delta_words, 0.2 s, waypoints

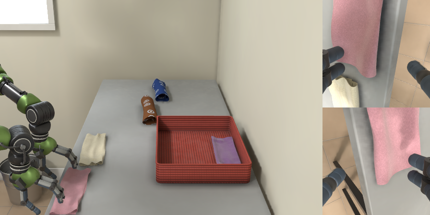R -360 766 1087, 54 84 -2, 84 -55 -2, 79, tips 0 -48 146, 12 48 146, -12 48 147. L -359 767 1300, 54 84 -1, -84 54 2, 80, tips 0 49 146, 12 -48 147, -12 -48 147. Base. Camera 1587, 0 37 93, 100 0 0

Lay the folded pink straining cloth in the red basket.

R down 3 tipaway 0 close 1t500500500i500500500m500500500 L left 1 down 4 tipaway 0 open 1t500500500i500500500m500500500 B499500500
